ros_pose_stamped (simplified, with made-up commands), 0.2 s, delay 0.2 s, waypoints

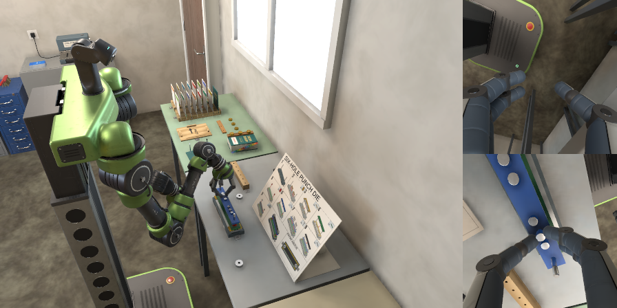R 446 6 914, 0 -2 -100, -95 32 0, 16, tips 0 -10 145, 12 13 145, -12 33 146. L 245 65 797, 0 0 -100, 95 30 0, 38, tips 0 28 146, 12 -27 147, -12 -27 147. Base. Camera 131 -1116 1935, 25 78 -57, 95 -32 -2
right_pose: {position: {x: 0.4459, y: 0.0057, z: 0.9136}, orientation: {x: 0.584, y: -0.812, z: 0.008, w: 0.008}}
right_gripper: {position: 0.0157}
right_thumb: {thumb_x: 0.0000, thumb_y: -0.0102, thumb_z: 0.1451}
right_index: {index_x: 0.0115, index_y: 0.0125, index_z: 0.1453}
right_middle: {middle_x: -0.0115, middle_y: 0.0325, middle_z: 0.1465}
left_pose: {position: {x: 0.2446, y: 0.0650, z: 0.7967}, orientation: {x: 0.592, y: 0.806, z: -0.002, w: 0.001}}
left_gripper: {position: 0.0381}
left_thumb: {thumb_x: 0.0000, thumb_y: 0.0285, thumb_z: 0.1456}
left_index: {index_x: 0.0115, index_y: -0.0268, index_z: 0.1466}
left_middle: {middle_x: -0.0115, middle_y: -0.0267, middle_z: 0.1468}
base: {forward: 0.0000, left: 0.0000, turn_left: 0.000}

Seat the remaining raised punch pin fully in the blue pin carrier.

right_pose: {position: {x: 0.4442, y: 0.0024, z: 0.9135}, orientation: {x: 0.584, y: -0.812, z: -0.002, w: -0.024}}
right_gripper: {position: 0.0125}
right_thumb: {thumb_x: 0.0000, thumb_y: -0.0080, thumb_z: 0.1443}
right_index: {index_x: 0.0115, index_y: 0.0091, index_z: 0.1435}
right_middle: {middle_x: -0.0115, middle_y: 0.0320, middle_z: 0.1465}
left_pose: {position: {x: 0.2446, y: 0.0653, z: 0.7966}, orientation: {x: 0.593, y: 0.806, z: -0.002, w: -0.002}}
left_gripper: {position: 0.0377}
left_index: {index_x: 0.0115, index_y: -0.0257, index_z: 0.1465}
left_middle: {middle_x: -0.0115, middle_y: -0.0269, middle_z: 0.1468}
base: {forward: 0.0001, left: 0.0003, turn_left: 0.000}
